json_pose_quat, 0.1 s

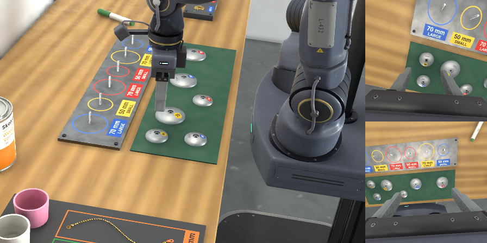R 432 -106 276, 0 0 -100, 0 -100 0, 110. L 383 227 104, 0 0 -100, 17 -98 0, 64. Camera 230 1279 727, 8 -84 -54, -99 -15 9
{"right": {"position": [0.432, -0.106, 0.276], "rotation": [0.000, 1.000, 0.000, -0.001], "gripper": 0.110}, "left": {"position": [0.383, 0.227, 0.104], "rotation": [0.000, 0.996, 0.087, 0.002], "gripper": 0.064}}

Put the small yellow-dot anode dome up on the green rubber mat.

{"done": true}
